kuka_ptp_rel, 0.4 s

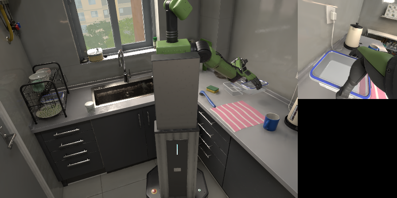R joints 19 47 63 -108 139, 358 -658 954, 7 -39 -92, -93 -36 8, 96, tips 15 -23 117, 21 116 118, 4 116 120, -12 117 115. Torso joints 804. Base. Camera -1047 77 1710, 86 7 -51, 3 -100 -8

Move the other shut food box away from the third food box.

PTP_REL {A1 -4.78, A2 -0.29, A3 15.67, A4 -1.78, A5 -7.55}
